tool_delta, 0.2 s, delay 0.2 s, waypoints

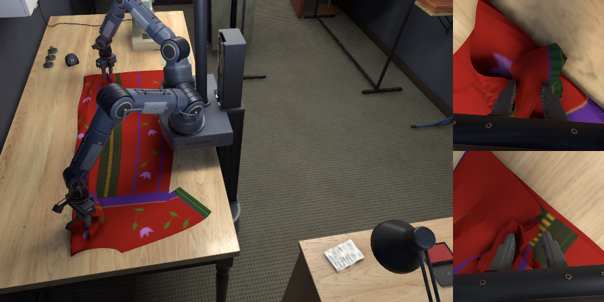R -643 1148 1734, -12 99 7, 52 0 85, 38. L -498 1150 747, -8 99 -11, -80 1 61, 36. Base. Camera 1980, 3 71 70, 100 -4 0

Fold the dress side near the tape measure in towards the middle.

R500499479500499500500 L502499476500501500502 B500500500
